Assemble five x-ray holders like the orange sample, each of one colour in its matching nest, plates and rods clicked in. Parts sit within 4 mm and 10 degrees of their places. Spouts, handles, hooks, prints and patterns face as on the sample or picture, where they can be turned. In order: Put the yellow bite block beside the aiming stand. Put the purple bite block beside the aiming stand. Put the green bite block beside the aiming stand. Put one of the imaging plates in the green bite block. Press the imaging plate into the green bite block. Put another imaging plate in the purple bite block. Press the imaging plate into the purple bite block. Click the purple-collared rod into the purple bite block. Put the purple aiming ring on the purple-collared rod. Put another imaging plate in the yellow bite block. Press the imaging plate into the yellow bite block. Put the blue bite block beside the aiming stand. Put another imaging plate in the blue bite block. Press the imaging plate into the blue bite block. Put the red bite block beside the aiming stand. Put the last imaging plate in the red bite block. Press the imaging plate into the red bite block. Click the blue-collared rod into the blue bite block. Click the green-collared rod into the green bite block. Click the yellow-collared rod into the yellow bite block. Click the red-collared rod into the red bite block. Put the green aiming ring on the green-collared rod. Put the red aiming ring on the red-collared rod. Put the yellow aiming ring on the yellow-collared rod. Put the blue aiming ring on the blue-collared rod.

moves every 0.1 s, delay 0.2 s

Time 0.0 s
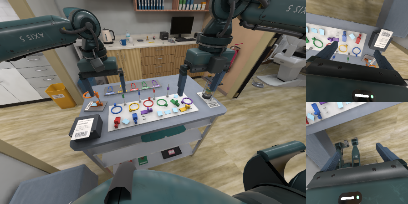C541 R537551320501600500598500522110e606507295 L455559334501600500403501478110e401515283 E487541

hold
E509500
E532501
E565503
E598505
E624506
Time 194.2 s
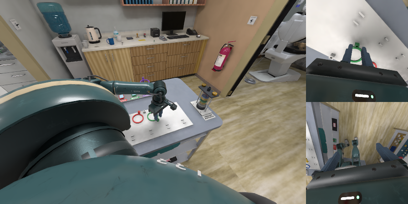C544 R596550244500600499569500427110e611506172 L507625348500600500429500430027e433565341 E546544

L499504500
L500509500
L500511500
L500510500
L500507500
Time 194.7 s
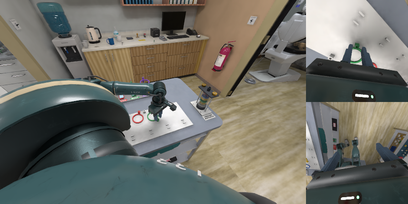C544 R596550244500600499569500427110e611506172 L507627348500600500429500430027e433566341 E546544

L500504500
hold
hold
L500500500500500500480
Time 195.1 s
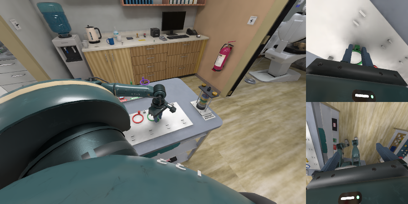C544 R596550244500600499569500427110e611506172 L507630348500600500429500430027e433567340 E546544

hold
hold
hold
hold
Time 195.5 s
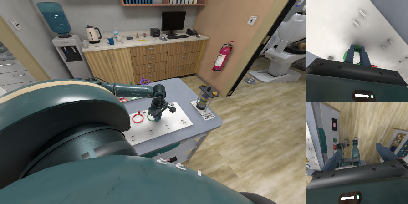C544 R596550244500600499569500427110e611506172 L507630348500600500429500430014e433567340 E546544

hold
L500490501500499500500
L498479503500497500500
L492470512500487500500
L486466521500475500500
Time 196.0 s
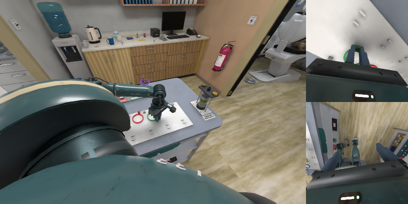C544 R596550244500600499569500427110e611506172 L507627348500600500430500429014e433565341 E546544

L482469527500467500500
L480475530500464501500
L479480531500463501500
L479483532500463500500
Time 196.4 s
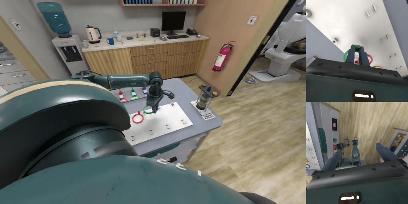C544 R596550244500600499569500427110e611506172 L500614358500600500462500408014e427557341 E546544

L477485534500463500500
L477487533500464501500
L477487534500463501500
L477488534500463501500
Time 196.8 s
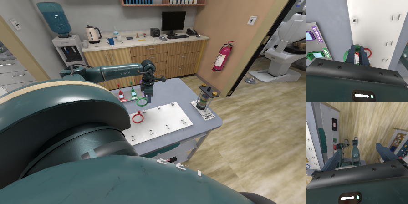C544 R596550244500600499569500427110e611506172 L492607369500600500509500400014e424552340 E546544

L477488535501462500500
L478489534501463501500
L478489534500464501500
L477488535500463501500
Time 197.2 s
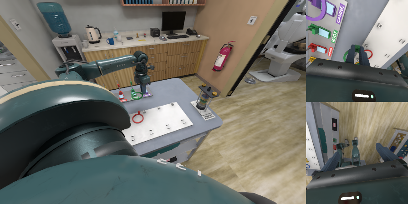C544 R596550244500600499569500427110e611506172 L482602384500600500560499420014e422549340 E546544

L477489534501463501500
L477489534501463501500
L477490535501463500500
L477491536501464500500
